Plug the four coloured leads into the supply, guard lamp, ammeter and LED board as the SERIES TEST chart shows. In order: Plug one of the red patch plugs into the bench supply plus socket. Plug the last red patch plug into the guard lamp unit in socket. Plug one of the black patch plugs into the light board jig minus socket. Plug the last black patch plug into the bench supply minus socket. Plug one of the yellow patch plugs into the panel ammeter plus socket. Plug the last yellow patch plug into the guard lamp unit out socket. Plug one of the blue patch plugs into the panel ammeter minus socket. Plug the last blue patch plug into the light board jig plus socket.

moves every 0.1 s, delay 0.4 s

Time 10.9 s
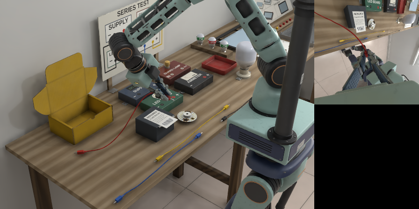C533 R510695582545581539541443572011e551589565

R496490554506496514500
R495492553504495515500
R494494552503495515500
R493497554502495516500
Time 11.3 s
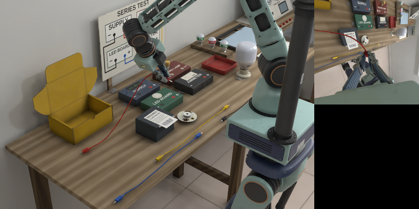C533 R509689605530581551545441567011e561584569

R493500553500495517500
R493503552499495517500
R494506552498496516500
R495511550496497516500
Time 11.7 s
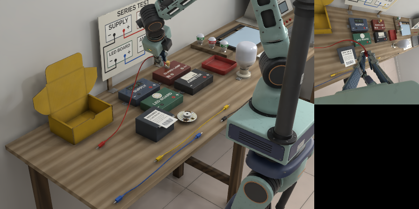C533 R508686629509581557553447566011e572579573

R495516551496497516500
R496521549497498515500
R496526546497499515500
R497532543497501514500
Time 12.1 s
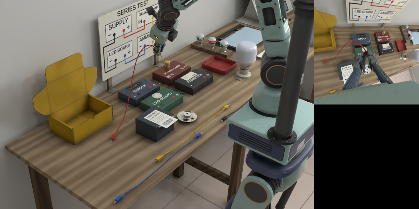C533 R505687652486582556559462571011e577578578

R497537539498502513500
R496544533500504513500
R494546527501505512500
R494547522503506510500
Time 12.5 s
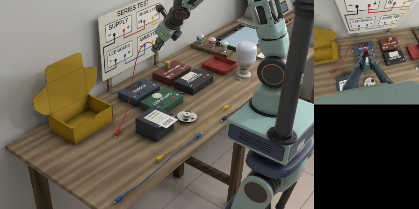C533 R504696673466579551564480574011e572581589

R495549517504507508500
R495549512505507507500
R496546508504506507500
R498536504502503505500
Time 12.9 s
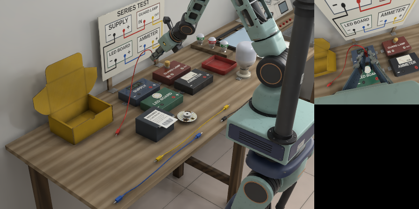C533 R502714687454573551570493571011e557593603

R499527501500501504500
R499515500
R499507500
R500503500
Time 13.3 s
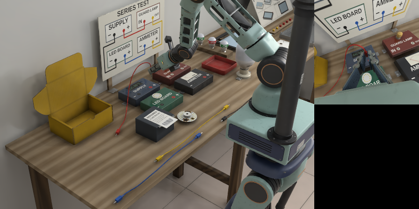C533 R500735693452564560576498565011e538612609

hold
hold
hold
R500503501
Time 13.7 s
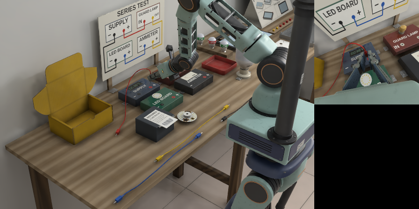C533 R500742693450562560577500564011e534620612

R499506501501500500500
R499508501
R499508501
R500509501
R500508500
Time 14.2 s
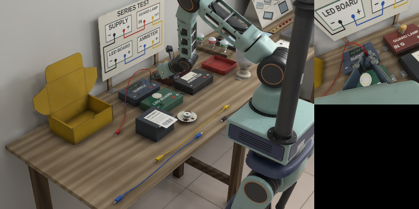C533 R500743693450562560577500564011e534620613

R500506500
R500504500
R500503500500500499500
hold
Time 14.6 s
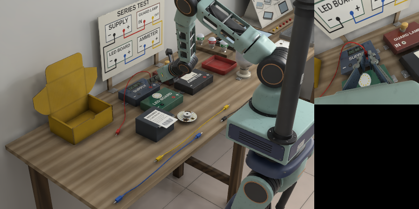C533 R499747694450562560577500564011e532624614

hold
R501506500
R501509500
R501511500
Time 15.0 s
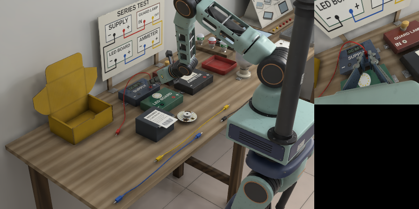C533 R499748694450561561577500564011e532626614

R501511500
R500514501
R500516501
R500516501
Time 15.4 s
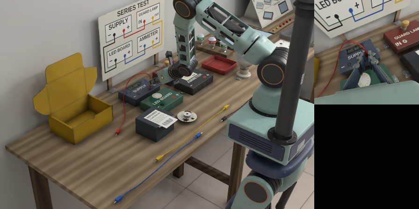C533 R499749694450561561577500564011e531627614

R500514501
hold
hold
R500511501
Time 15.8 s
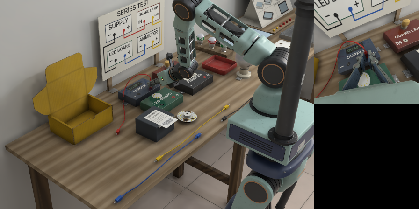C533 R499751694449560561577500564011e530629615

R500508501
R500505501
R501502501
R501500501
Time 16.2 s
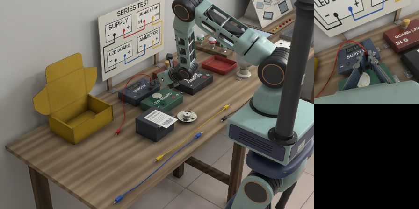C533 R499751694449560562577499564011e530629615

R501499501
hold
hold
R501499500500501500519
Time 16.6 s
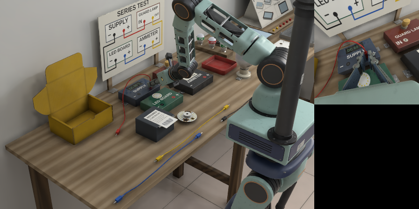C533 R499751694450561561577499564011e531628614

hold
hold
hold
hold
hold
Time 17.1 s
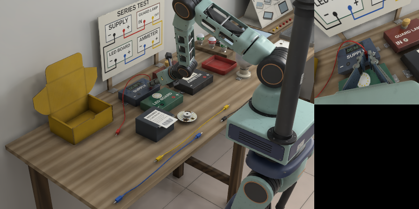C533 R499751694450562561577499564012e531627614

R501497498
R504491495
R505483489498500501500
R505475482494500504500e517469495
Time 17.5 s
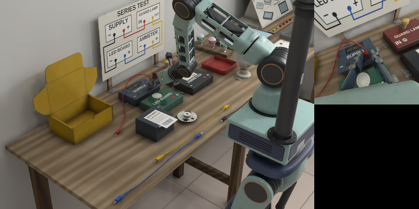C533 R500750694450562561577499563030e531627614

R501473475489501505500
R494474470485503506500
R488477468483505506500
R483480467483505506500
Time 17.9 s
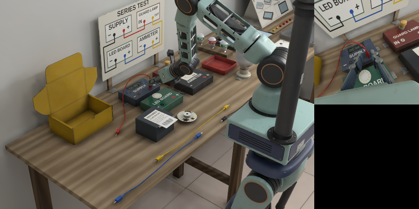C533 R501745690450562560577502563030e533623613

R479483469483505506500
R476487471483506506500
R474491473484506506500
R472494474484506507500
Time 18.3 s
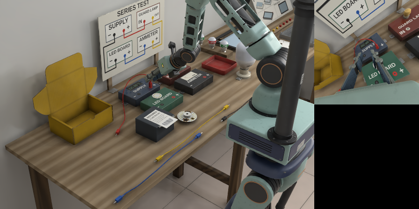C533 R498734677447570548580522556030e545606610

R473496475483505507500
R475498476482504506500
R479501477482503505500
R484503478482502504500
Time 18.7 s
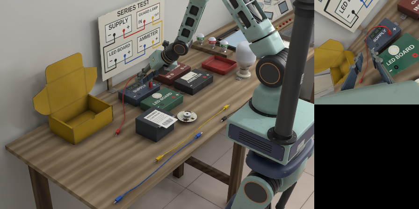C533 R487729664444575535581542540030e554599610

R489504479481501503500
R494504481481500501500
R498503483481498500500
R500502485482497500500
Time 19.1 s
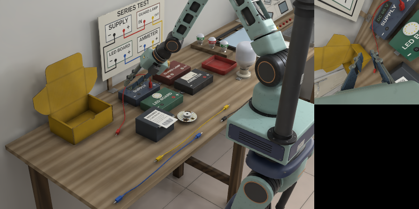C533 R477729654439577519579557522030e561600619

R502501487482497499500
R502500488482497498500e536555536
R501499489481497497500e526553528
R501499492482497496500e513544518
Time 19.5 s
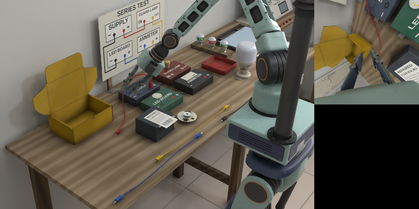C533 R475731645439579497579561505030e577611639

R500498493482497494500e503536512
R500496495482498493500e495529508
R499495498483499492500e489524505
R498495501484500491500e483521503
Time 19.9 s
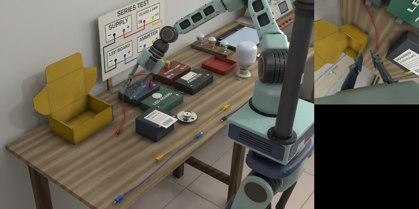C533 R476730641443578473582557492030e592632654

R497496504485501490500e480515500
R496497506486502489500e475516499
R495501505486503488500
R493508503487503487500
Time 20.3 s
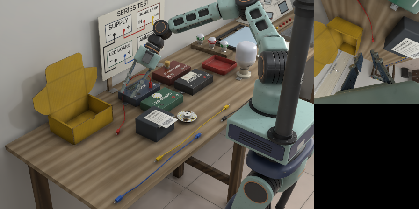C533 R475728639452574452588544480030e591646658

R491520499488503488500
R489533493490503489500
R489542488493502491500
R490542485496501494500
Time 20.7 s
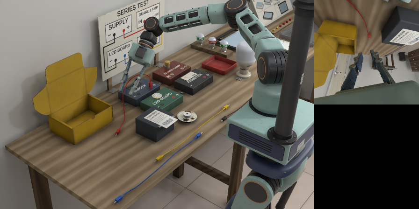C533 R474728641463568437593522469030e580653657

R493536486498501496500
R496524491e494515496
R498513495e498510499
R499506498
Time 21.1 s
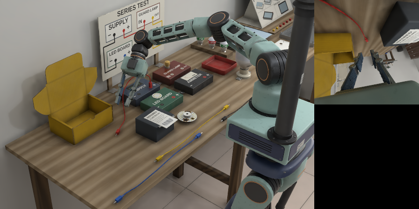C533 R469743638471564429593503465030e565665653

hold
hold
hold
hold
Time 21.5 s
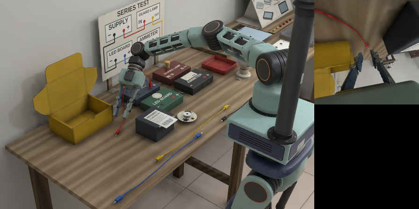C533 R467752634472564428593500464030e561673651

R499504494
R498509488500500499500
R498514484
R497516484
R498517487
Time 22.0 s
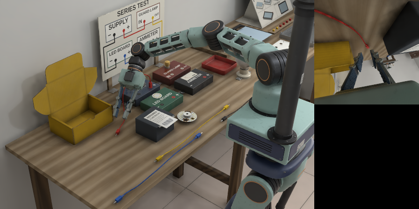C533 R467752634472564429593500464030e561673651

R498517492
R499512496
R499506498
hold
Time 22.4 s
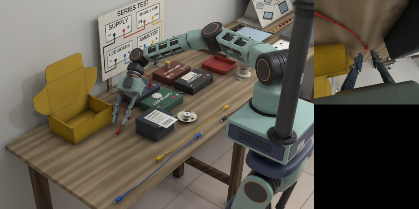C533 R466758628473564429593500464030e560675650

hold
R500501500500500500490
R500501500500500500490
R500501500500500500490
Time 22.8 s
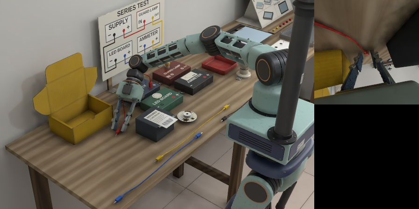C533 R466763625473564429593500464030e559678649

R500501500500500500480
hold
hold
hold
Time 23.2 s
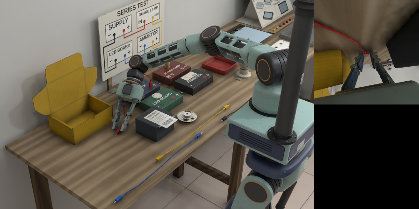C533 R466763625473564429593500464020e559678649

hold
hold
hold
R500493500
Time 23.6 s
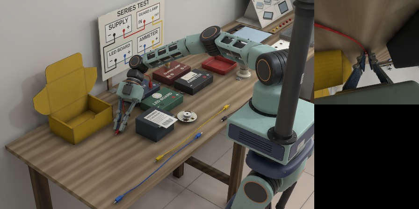C533 R466763625473564428593500464011e559678649

R501484501501500501500
R506470507504501505500e523476514
R513461513506502509500e541469520
R520459522509502512500
